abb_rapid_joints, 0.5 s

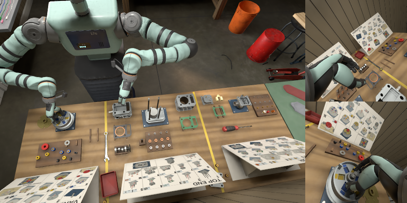R joints 29 67 -52 137 50 -102 138, 383 -240 81, 10 17 -98, 88 -48 0, 24, tips 13 13 105, 13 63 105, 5 38 53. L joints 65 72 -45 137 92 -87 102, 406 134 279, -5 -26 -97, -98 17 0, 30, tips 13 -18 105, 18 -61 105, 4 -60 105. Torso joints 278. Base. Camera 775 202 965, -43 10 -89, 14 99 5
T_ROB_R: MoveAbsJ [29.4,66.6,-51.9,137.2,49.9,-102.5,137.8], vmax, fine, tool0;
T_ROB_R: g_MoveTo 24.4;
T_ROB_R: Set_thumb [13.1,13.3,104.5];
T_ROB_R: Set_index [13.0,62.9,105.3];
T_ROB_R: Set_middle [5.2,37.6,53.1];
T_ROB_L: MoveAbsJ [65.1,72.2,-44.5,137.2,91.9,-87.3,101.5], vmax, fine, tool0;
T_ROB_L: g_MoveTo 29.8;
T_ROB_L: Set_thumb [13.3,-18.2,104.8];
T_ROB_L: Set_index [17.7,-60.8,105.2];
T_ROB_L: Set_middle [3.5,-60.4,105.1];
Set_torso [277.7];
Set_base [0.0,0.0,0.0];

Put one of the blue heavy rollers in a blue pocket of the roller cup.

T_ROB_R: MoveAbsJ [28.8,71.6,-45.1,127.7,43.8,-70.8,124.6], vmax, fine, tool0;
T_ROB_R: g_MoveTo 23.7;
T_ROB_R: Set_thumb [13.1,14.3,104.5];
T_ROB_R: Set_index [13.1,63.9,105.3];
T_ROB_R: Set_middle [5.2,36.1,61.9];
T_ROB_L: MoveAbsJ [65.3,72.2,-44.5,137.2,92.2,-87.4,101.6], vmax, fine, tool0;
T_ROB_L: g_MoveTo 29.9;
T_ROB_L: Set_thumb [13.1,-18.2,104.9];
T_ROB_L: Set_index [17.7,-60.4,105.3];
T_ROB_L: Set_middle [3.5,-61.1,105.3];
Set_torso [276.8];
Set_base [0.0,-0.2,0.0];
